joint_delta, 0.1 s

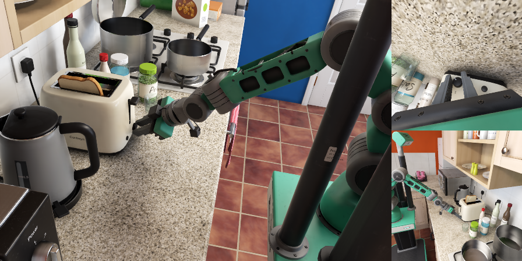R joints -77 4 36 96 7 -6 -27, 246 594 34, 30 71 -64, -90 -1 -43, 23. Torso joints 513. Camera -588 345 661, 81 7 -58, 16 -98 10

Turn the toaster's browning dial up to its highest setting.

R567507486487379550534494
